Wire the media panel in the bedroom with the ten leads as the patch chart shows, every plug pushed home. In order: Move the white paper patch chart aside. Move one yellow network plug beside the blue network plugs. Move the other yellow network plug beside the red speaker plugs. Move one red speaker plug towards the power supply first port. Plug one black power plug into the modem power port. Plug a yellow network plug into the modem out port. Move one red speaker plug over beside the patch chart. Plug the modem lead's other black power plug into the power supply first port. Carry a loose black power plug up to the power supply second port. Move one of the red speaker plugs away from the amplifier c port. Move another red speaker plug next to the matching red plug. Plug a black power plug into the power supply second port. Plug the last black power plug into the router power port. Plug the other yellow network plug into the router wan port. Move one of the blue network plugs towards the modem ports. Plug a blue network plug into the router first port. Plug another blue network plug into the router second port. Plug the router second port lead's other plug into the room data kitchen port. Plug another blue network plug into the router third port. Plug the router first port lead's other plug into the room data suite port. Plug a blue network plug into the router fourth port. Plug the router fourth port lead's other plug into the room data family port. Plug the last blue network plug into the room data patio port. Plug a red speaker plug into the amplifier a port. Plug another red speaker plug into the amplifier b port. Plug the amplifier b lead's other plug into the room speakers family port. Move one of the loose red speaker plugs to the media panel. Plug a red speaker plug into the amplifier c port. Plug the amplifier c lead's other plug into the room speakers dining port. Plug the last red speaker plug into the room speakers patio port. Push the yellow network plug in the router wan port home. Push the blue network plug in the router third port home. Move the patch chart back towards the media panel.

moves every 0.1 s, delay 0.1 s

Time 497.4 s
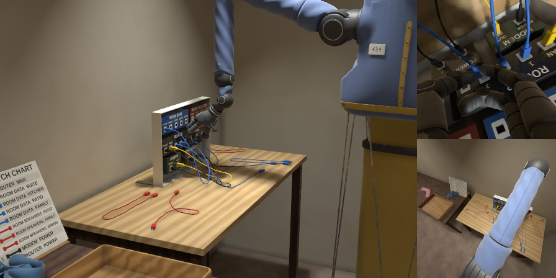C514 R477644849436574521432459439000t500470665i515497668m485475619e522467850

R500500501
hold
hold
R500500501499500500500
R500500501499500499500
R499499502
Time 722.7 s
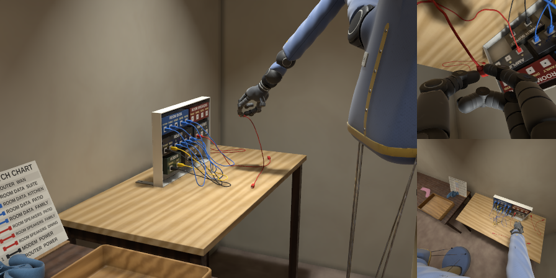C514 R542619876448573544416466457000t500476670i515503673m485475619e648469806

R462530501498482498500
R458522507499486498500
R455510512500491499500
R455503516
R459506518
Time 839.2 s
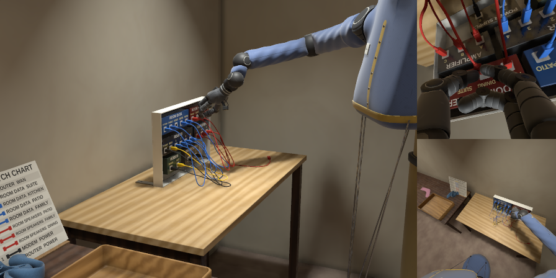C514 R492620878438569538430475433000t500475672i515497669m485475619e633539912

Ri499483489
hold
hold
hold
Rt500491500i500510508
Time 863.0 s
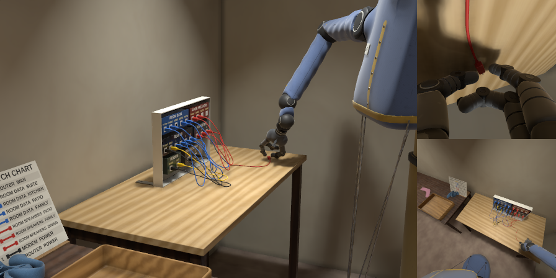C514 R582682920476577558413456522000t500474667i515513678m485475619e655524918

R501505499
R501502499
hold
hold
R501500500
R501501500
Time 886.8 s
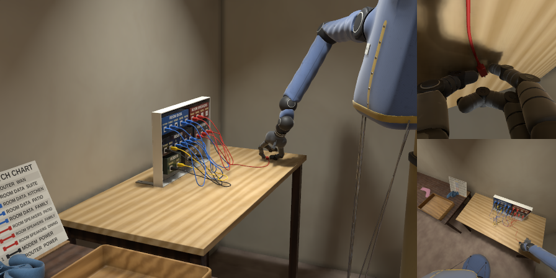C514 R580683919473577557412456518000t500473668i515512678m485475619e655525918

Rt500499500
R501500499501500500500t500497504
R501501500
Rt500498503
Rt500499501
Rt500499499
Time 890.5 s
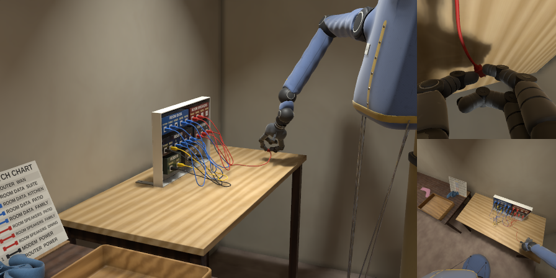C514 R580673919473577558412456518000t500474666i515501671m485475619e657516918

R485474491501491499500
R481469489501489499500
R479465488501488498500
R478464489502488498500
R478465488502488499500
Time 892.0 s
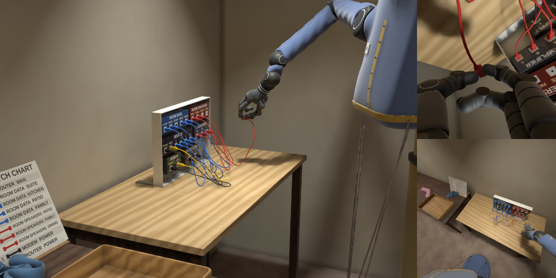C514 R544626903449576539416465458000t500474666i515501671m485475619e665494917

R464482488502487500500
R463485489501488500500
R462488492501489500500
R461495496502491500500
R461503500501494500500
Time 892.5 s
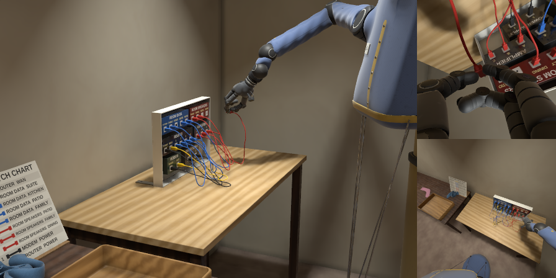C514 R524617898442576529427467440000t500474666i515501671m485475619e662500918

R468509503500497500500
R476510505
R485508504
R491505502501500500500
R496502500
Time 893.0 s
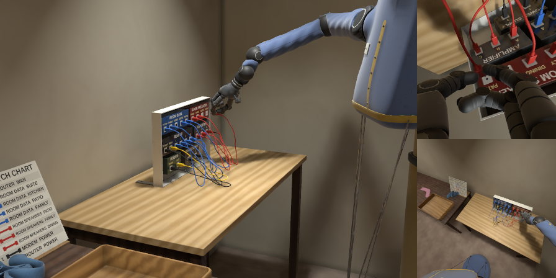C514 R508621900441576526431468435000t500474666i515501671m485475619e653516918

hold
hold
hold
R499500501501500500500
R497499503502501500500
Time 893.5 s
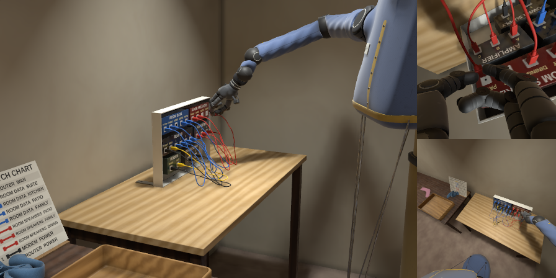C514 R507621900441576527431469435000t500474666i515501671m485475619e653517918

R497499503502501500500
R498499501502500500500
R500499500
hold
hold
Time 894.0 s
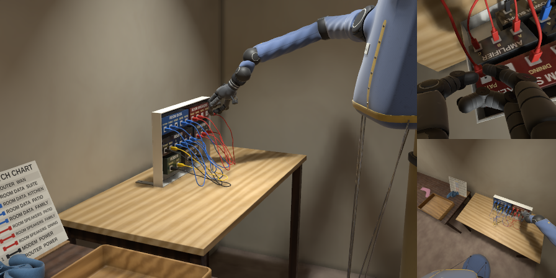C514 R505621902441575529430471434000t500474666i515501671m485475619e652518918

hold
R499499499501501499500
R498499499502502497500
R498499499
R498499500
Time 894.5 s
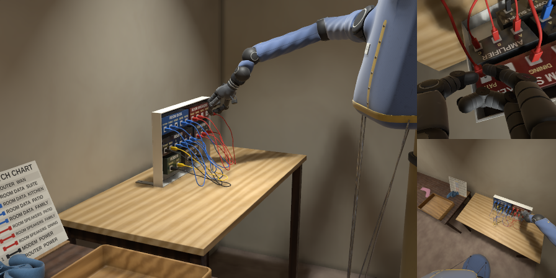C514 R505621902443576531429473435000t500474666i515501671m485475619e650521918

R499500500
hold
R500499499500500499500
R499499500
hold
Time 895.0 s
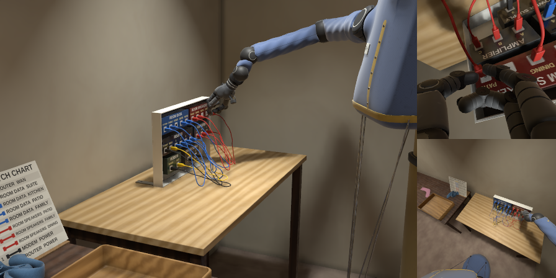C514 R504620902444577531428474435000t500474666i515501671m485475619e649522917

hold
hold
R500499500500500499500
R499499500
R499499500502500503500
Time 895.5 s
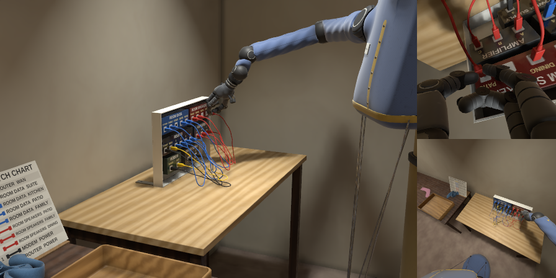C514 R503620902445578531428475435000t500474666i515501671m485475619e648523917

R500499499503500507500
R502499499504500509500
R502499499504500509500
R501500499503499506500
R501499500
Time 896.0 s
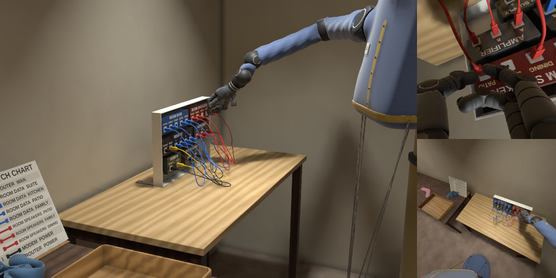C514 R503620902437569535431471434000t500474666i515501671m485475619e651520918

hold
hold
hold
R498499500
R496499501
R495498502
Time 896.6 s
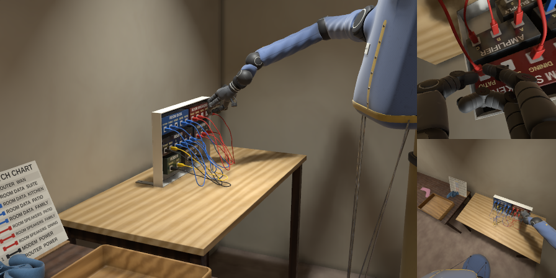C514 R503620902436568535432470433000t500474666i515501671m485475619e652519918

R496498501
R495499502
R494499502
R494499503
R494500503
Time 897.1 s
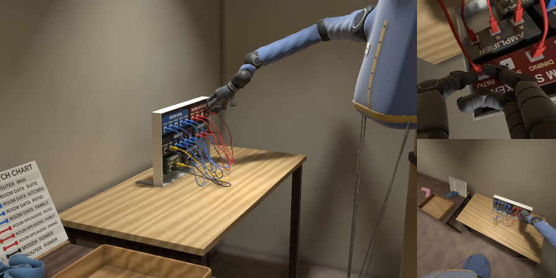C514 R502620903436569535432470433000t500474666i515500670m485475619e651520918

R495500502
Rt500499503
Rt500501502
Rt500503501
Rt500510497
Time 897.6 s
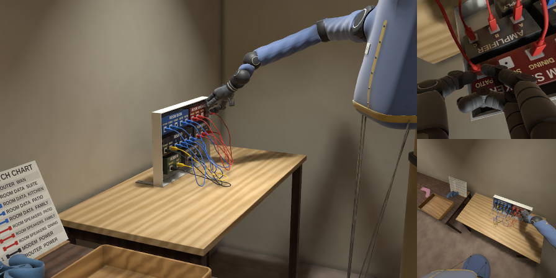C514 R500620903436569535432470433000t500469669i515497669m485475619e650521918

Rt500516494
Rt500519493
R499501502
R498501503
R497500503
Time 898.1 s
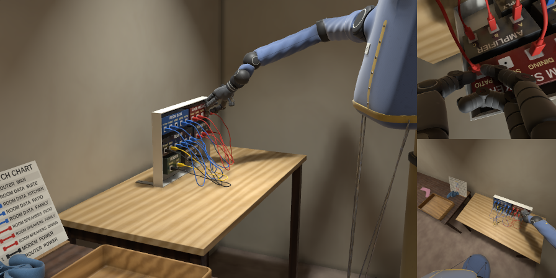C514 R500620903436569534432470433000t500471668i515498669m485475619e650521918

R496500503t500502501
Rt500506499
Rt500510497
Rt500516494
Rt500518493
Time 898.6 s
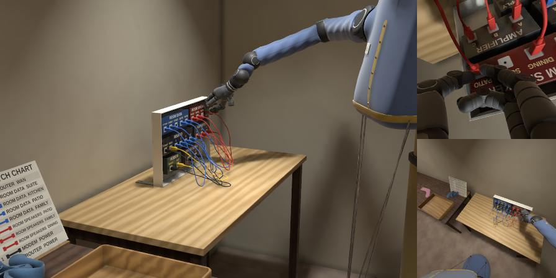C514 R500620903436569534432470433000t500469669i515497668m485475619e650521918

Rt500520492
R500501503
R501501502
R502501502
R502501501
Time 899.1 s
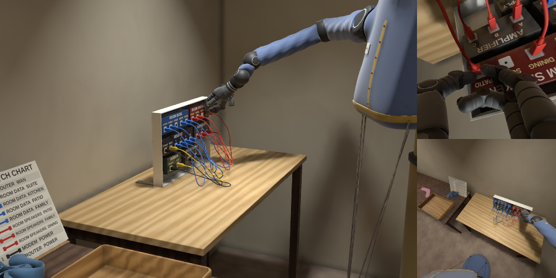C514 R500620903436568534432470433000t500471668i515499669m485475619e651521918

R502500501
R502500501
hold
hold
Rt500501501i500515509
Rt500503499i500521509
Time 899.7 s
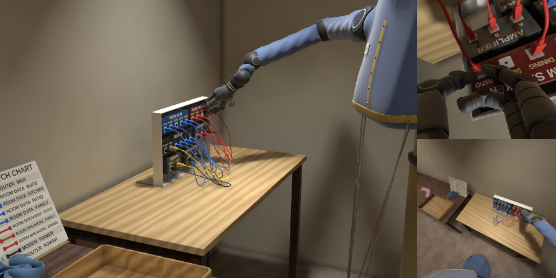C514 R500620903435568534432470433000t500472668i515500670m485475619e651520918

Rt500505497i500525509
Rt500506495i500527508
Rt500504495i500525507
Rt500503495i500520506
R497500499t500500497i500516506
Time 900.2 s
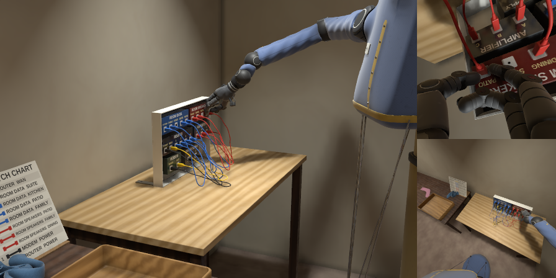C514 R502620904436569535432471433000t500478662i515513676m485475619e651520918

Rt500497499i500512505
Rt500496502i500508505
Rt500495505i500505505
Rt500497506i500504505
Rt500499505i500506505
R500501500t500502504i500510506
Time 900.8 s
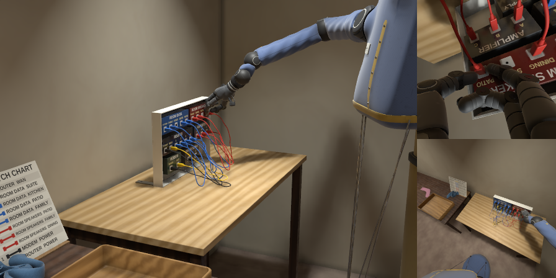C514 R501619903436568534432470433000t500472667i515508677m485475619e651520918

R507501497t500505501i500514505
R517500493t500507498i500516504
R528497486t500506495i500515501
R537493481t500501496i500499498
R540489479t500497499i500491497
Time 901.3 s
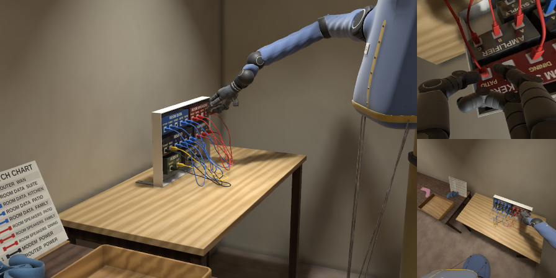C514 R507620901436568535432470433000t500478667i515523681m485475619e654515918

R540489480t500494503
R538489481t500495504i500493498
R536489482
R532491483t500498502i500498500
R526493486
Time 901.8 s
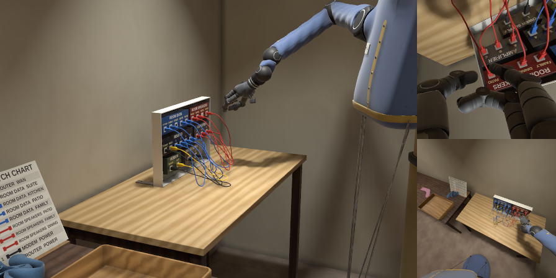C514 R527614891435568535432470433000t500472669i515513678m485475619e662498918

R518495490t500499501
R512497494
R506499496
R503499498
hold
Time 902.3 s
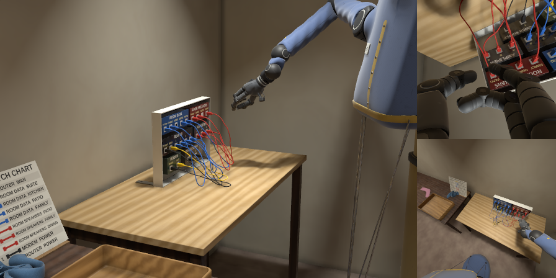C514 R536611887436568535432470433000t500471670i515513678m485475619e665490917

hold
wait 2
Rt500504501i500500501m500499505
Rt500521505i500498504m500499526
Rt500545503i500497507m500512553
Rt500562492i500498508m500527556
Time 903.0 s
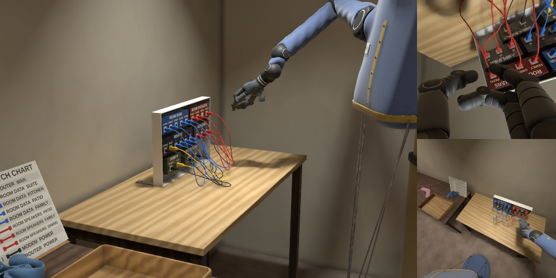C514 R536611887436568535432470433000t500482675i515513681m485473636e665490917

Rt500564480i500499506m500536546
Rt500565470i500497502m500532537
Rt500567468m500531535
Rt500566469i500499500m500532535
Rt500565470m500532535
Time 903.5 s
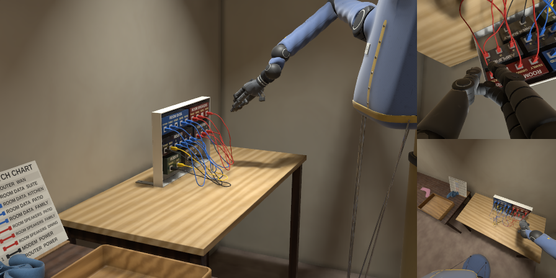C514 R536611887436568535432470433000t500479689i515510688m485480654e665490917

Rt500564468m500532535 B501503500
Rt500562469m500533535 B502511500
Rt500561468m500530534 B504522500
Rt500559469m500534535 B507534500
Rt500561466m500532535 B510545500
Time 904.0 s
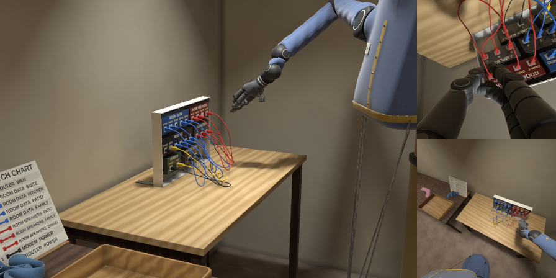C514 R535611881436568534432470433000t500484688i515511689m485480655e664491908

Rt500559467m500535536 B511554499
Rt500556469m500534535 B512560499
R501501500t500557468m500536536 B513564500
Rt500560467m500535535 B514566500
B514565500
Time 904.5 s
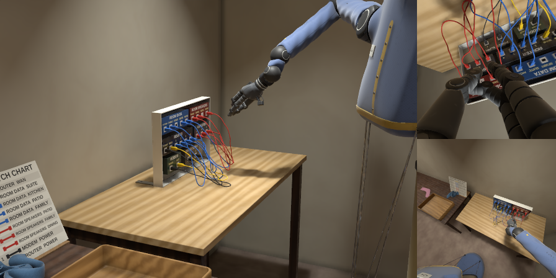C514 R531611854436568535432470433000t500480688i515511689m485475654e660491884

B513561500
Rm500539533 B511555500
Ri500499500m500527510 B510547500
Rt500533477i500497500m500522506 B508537500
Rm500524506 B505526500
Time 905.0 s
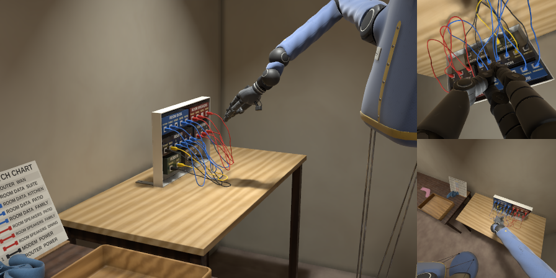C514 R525611821436568535432470433000t500510678i515517690m485495685e655490850

Rt500530478 B502513500
Rt500526481i500491499m500517503
Rt500526481m500516503
Rt500526482i500491499m500516502
hold
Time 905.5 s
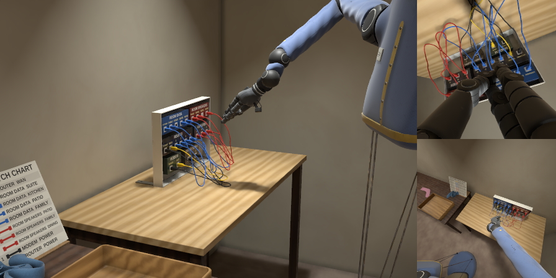C514 R525612818436568535432470433000t500515677i515522691m485501687e654490846

Rt500527482m500516501
Rt500526483i500491499m500520503
Ri500491499m500520504
Rt500526483i500491499m500519504
Rt500526482m500519504
